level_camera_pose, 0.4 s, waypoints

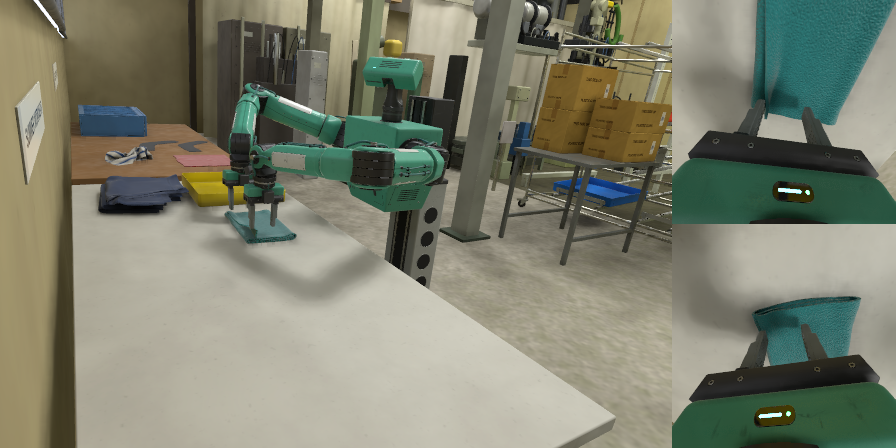R -288 462 1472, 1 100 -4, 88 1 48, 50. L -185 458 1297, -1 100 3, 88 0 48, 56. Base. Camera 513, 3 32 95, 100 -9 0
R428616618501600496588501548050 L454615574499600503588500548056 B500500500

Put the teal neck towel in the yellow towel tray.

R428618618501600497588501548050 L456617575499600503588500548050 B500501500
